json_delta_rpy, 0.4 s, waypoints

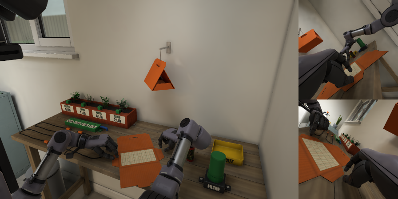R 678 -66 28, 13 40 -91, 28 86 42, 3, tips 15 34 124, 22 59 125, 5 44 74, -11 40 66, -27 37 59. L 509 100 30, 32 -52 -79, -43 66 -61, 3, tips 15 -33 125, 22 -59 125, 5 -44 75, -11 -40 66, -27 -37 59. Base. Camera 34 -374 549, 80 48 -36, 51 -86 -2

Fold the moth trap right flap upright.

{"right": {"position": {"x": -2.5, "y": 2.0, "z": -8.1}, "rotation": {"roll": -2.5, "pitch": -2.0, "yaw": -2.0}, "thumb": {"thumb_x": -0.1, "thumb_y": -0.3, "thumb_z": 0.1}, "index": {"index_x": 0.2, "index_y": 0.0, "index_z": -0.1}, "middle": {"middle_x": 0.0, "middle_y": 0.0, "middle_z": -0.2}, "ring": {"ring_x": 0.0, "ring_y": 0.5, "ring_z": -0.1}, "little": {"little_x": -0.2, "little_y": -0.1, "little_z": 0.1}}, "left": {"position": {"x": 2.9, "y": 2.0, "z": -16.7}, "rotation": {"roll": 0.5, "pitch": 0.1, "yaw": 0.0}, "thumb": {"thumb_x": 0.2, "thumb_y": 0.3, "thumb_z": -0.3}, "index": {"index_x": -0.3, "index_y": 0.0, "index_z": -0.2}, "middle": {"middle_x": 0.0, "middle_y": 0.0, "middle_z": 0.1}, "ring": {"ring_x": 0.0, "ring_y": 0.0, "ring_z": 0.4}, "little": {"little_x": -0.2, "little_y": 0.0, "little_z": 0.1}}, "base": {"forward": 0.1, "left": -0.4, "turn_left": 0.0}}
